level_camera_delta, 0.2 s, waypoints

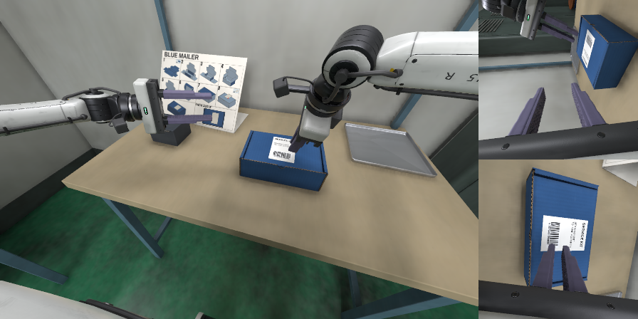R 155 289 381, -1 90 43, 31 -40 86, 14. L -88 209 447, 97 10 22, -8 99 -11, 50. Base. Head 15 42. Camera 419, 0 67 74, 100 0 0

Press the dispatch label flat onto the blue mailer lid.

R538478487500500500536 L501500500500500500500 B500500500
